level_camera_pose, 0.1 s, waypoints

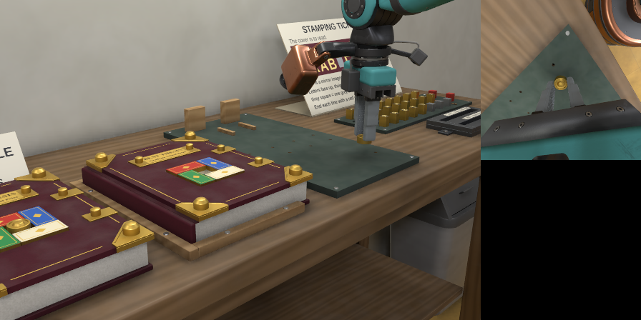R 222 269 936, 0 100 0, 24 0 -97, 25. Base. Camera 315, 0 32 95, 100 1 0
R556567484500600500524500403025 B500500500

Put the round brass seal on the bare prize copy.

R535563471500600500525500403000
